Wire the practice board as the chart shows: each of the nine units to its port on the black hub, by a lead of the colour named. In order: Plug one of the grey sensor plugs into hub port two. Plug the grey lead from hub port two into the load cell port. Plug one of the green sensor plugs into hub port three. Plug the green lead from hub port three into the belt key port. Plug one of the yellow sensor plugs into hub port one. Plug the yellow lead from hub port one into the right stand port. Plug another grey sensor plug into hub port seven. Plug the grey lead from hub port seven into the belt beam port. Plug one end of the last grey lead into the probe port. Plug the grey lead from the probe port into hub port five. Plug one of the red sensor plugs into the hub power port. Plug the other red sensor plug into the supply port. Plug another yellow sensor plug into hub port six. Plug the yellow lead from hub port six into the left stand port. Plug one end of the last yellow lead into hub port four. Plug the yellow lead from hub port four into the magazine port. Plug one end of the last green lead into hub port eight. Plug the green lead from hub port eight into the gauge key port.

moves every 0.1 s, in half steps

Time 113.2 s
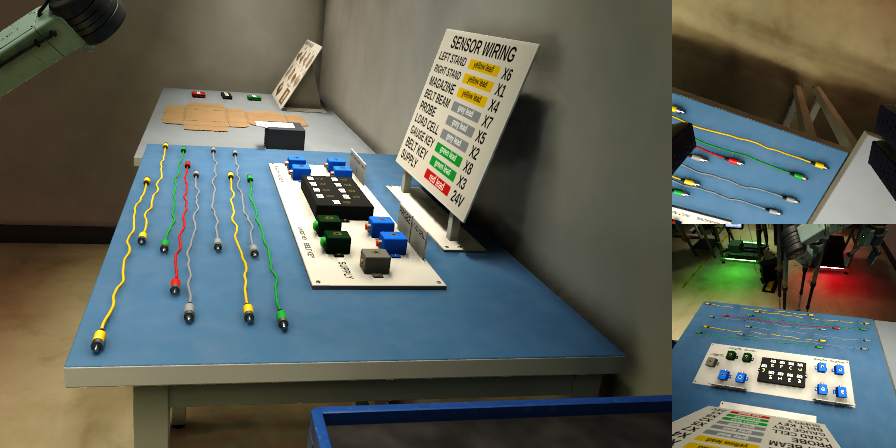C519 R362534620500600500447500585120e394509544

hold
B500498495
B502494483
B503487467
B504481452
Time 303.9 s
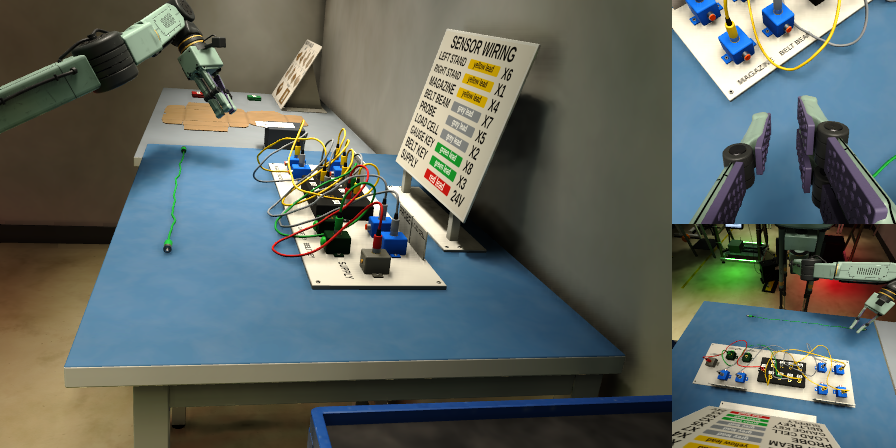C519 R437561636552579468449499414020e392533569

R437510546522536531500e457480558
R436514542524534527500e472492538
R434516533525536526500e489500518
R434520533527536525500
R440524538528536523500
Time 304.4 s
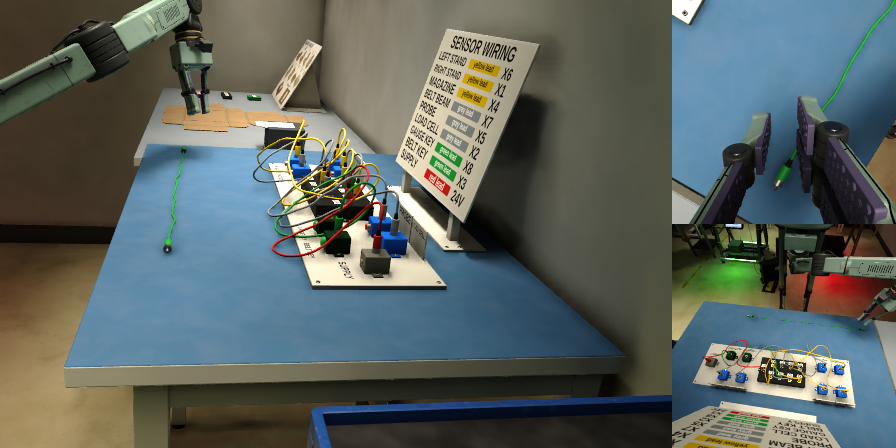C519 R419565647520595476423500436020e386531578

R451536545530536522500
R461548544533536519500
R475556532534536518500
R488556513536536517500
R497548500533532514500
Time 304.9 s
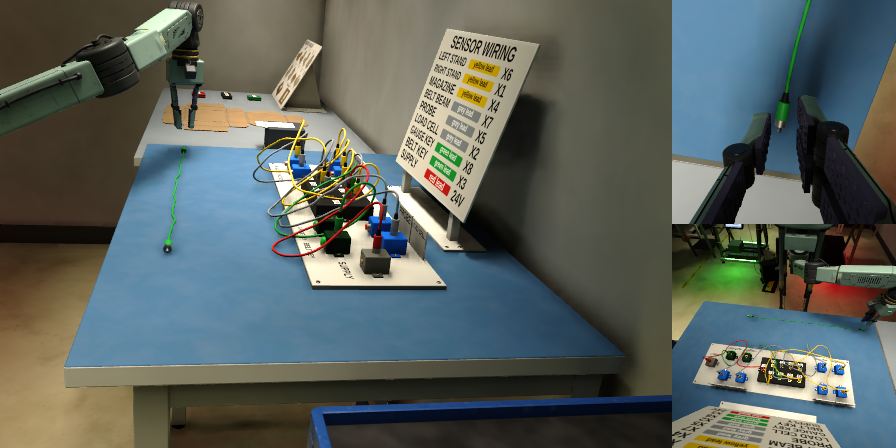C519 R410575656501600499407500462020e394538569

R502536496529526509500
R500522497521518506500
R500510497
R502502499501502502500
hold
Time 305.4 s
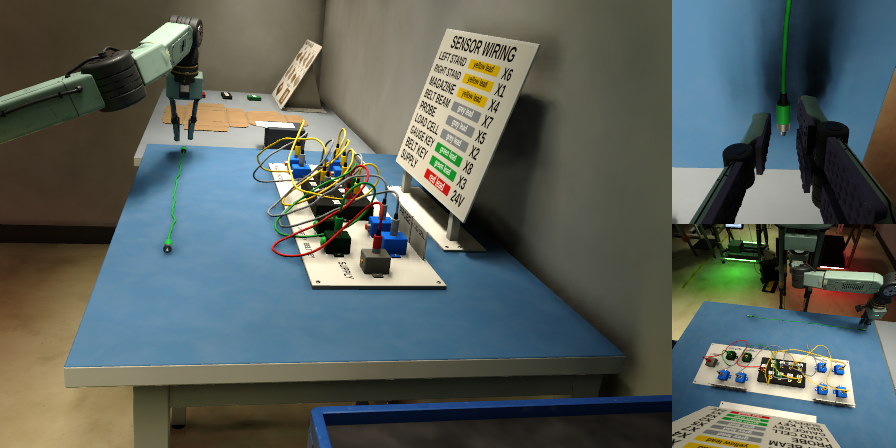C519 R410582656496599517402500479020e400541558

R500500500
R500508500
R500524500
R502534499
R500534500
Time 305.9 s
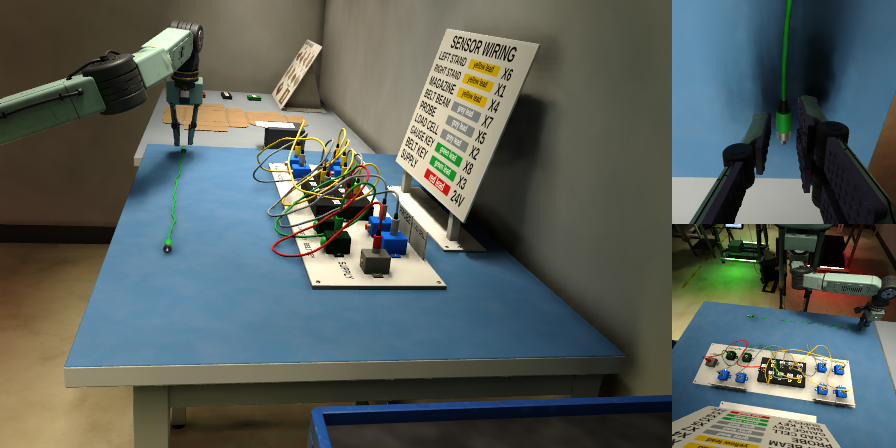C519 R410586656496599516402500479020e400543558

R500528500
R500520500
R500512500
hold
hold
R500502500500500500481
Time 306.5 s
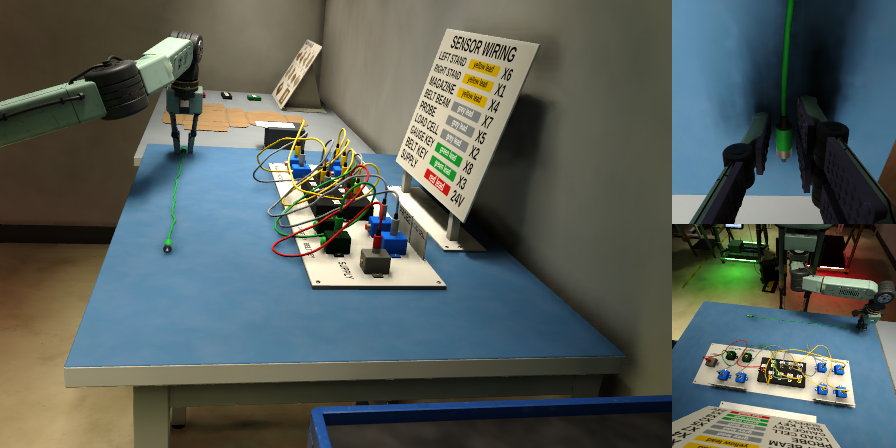C519 R410591656496599516402500479020e401545557

hold
hold
hold
hold
hold
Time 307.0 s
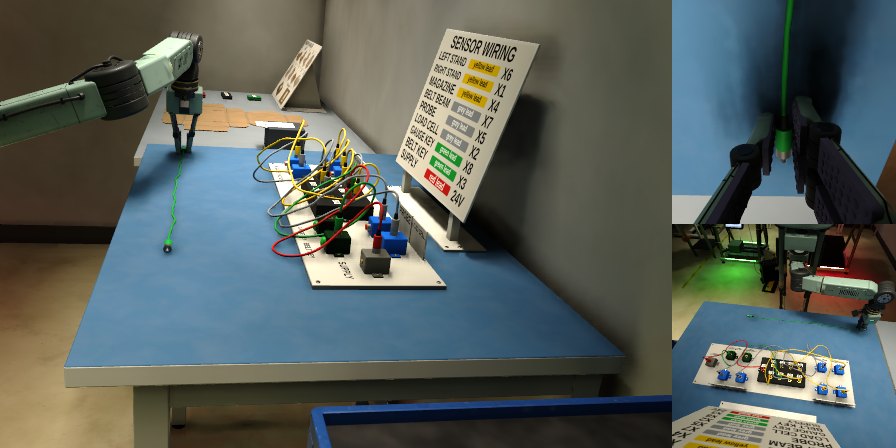C519 R410591656496599516402499479012e401545557

R500498500
R500482500499500498500
R502460499496496498500
R509440492489488496500
R519430479481480493500
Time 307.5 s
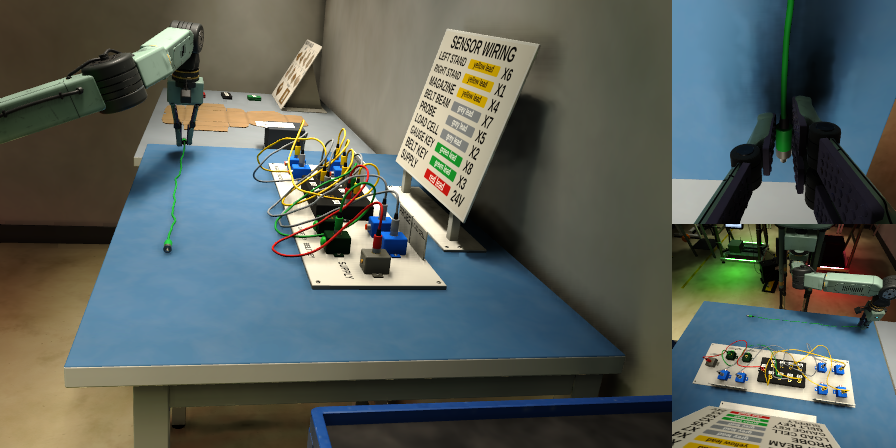C519 R411584655497599512403500475012e399541560

R537428455474474491500
R556436430471470488500
R567448416470468486500
R574456408467466483500
R575462406470466481500
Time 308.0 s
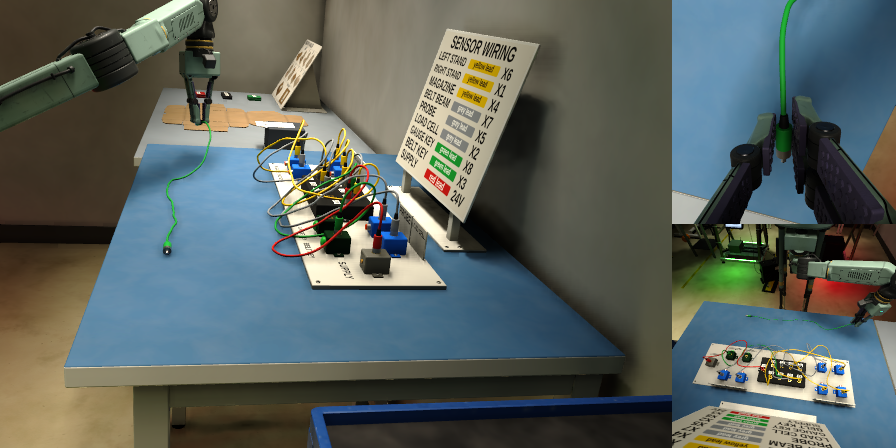C519 R426567637508599488414500449012e394532562

R574466405470466478500
R574468402472466477500
R572470403472466477500
R571472407476468476500e502482429
R571474405478468474500e506492418
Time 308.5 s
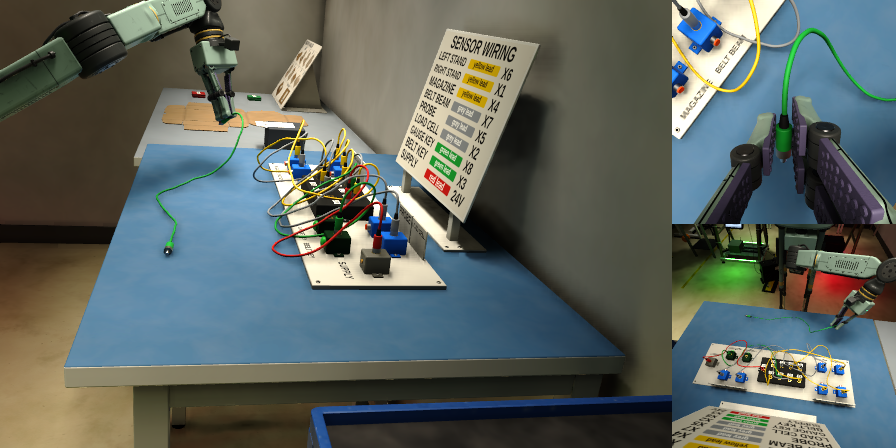C519 R445559611534589470434500425012e393525547

R574474402479466473500e504494404
R574476402481466472500e506506397
R572478403484466472500e515534392
R574482402485468471500e510544386
R578484401488468468500e503550381
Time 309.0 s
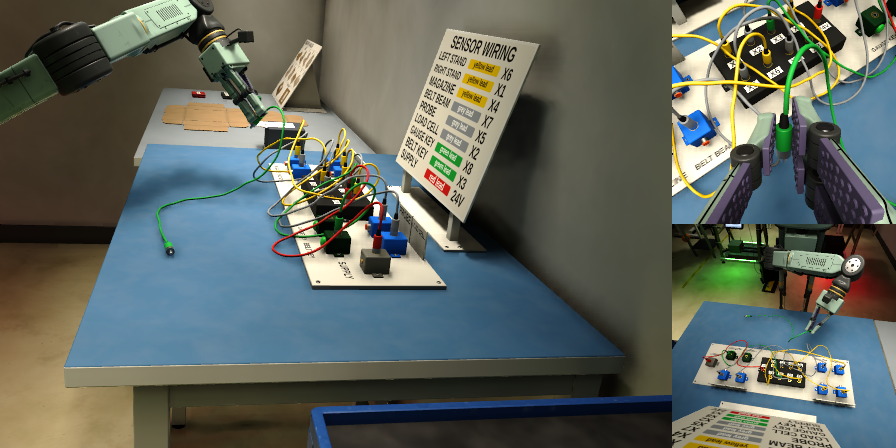C519 R465553584565571472461500408012e396530518

R577486405490468467500e490548382
R582496403490466467500e488570379
R588506406493466467500e480578382
R589532423497466466500
R587556441498466464500
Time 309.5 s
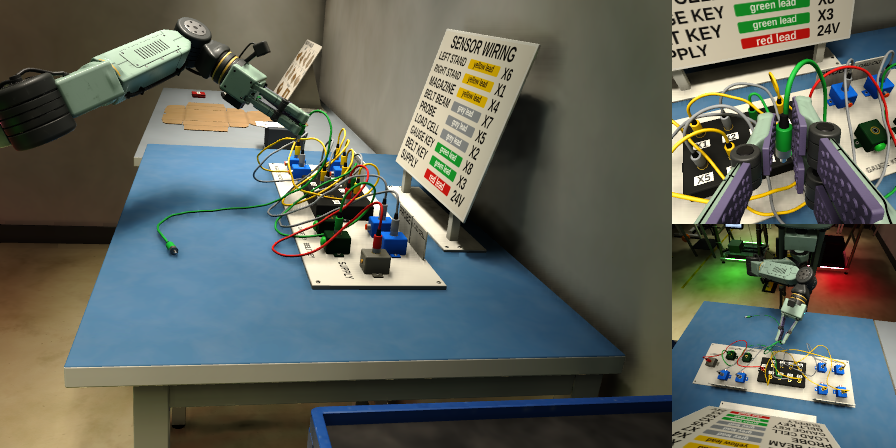C519 R487553560588546491490500400012e391547488

R569570470501466465500
R550574491503468466500
R534564503504470470500
R522548504504476478500
R510526502504486489500
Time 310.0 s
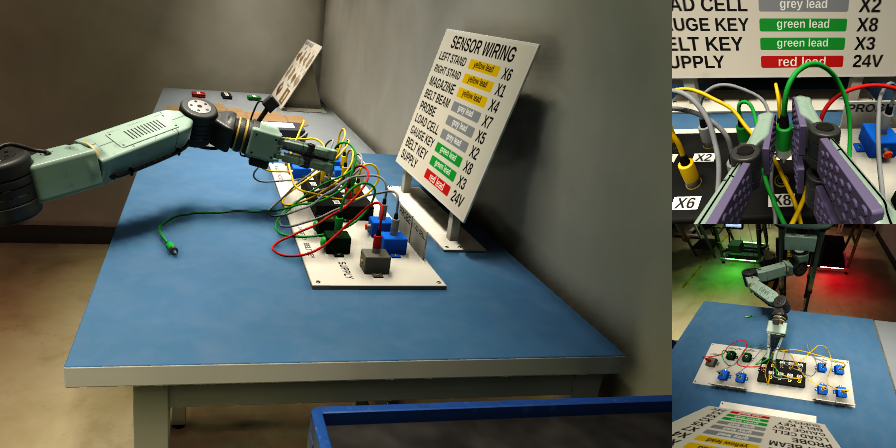C519 R499569556597520517517500401012e386571475

hold
R500502503500500500500
R501502502
hold
hold
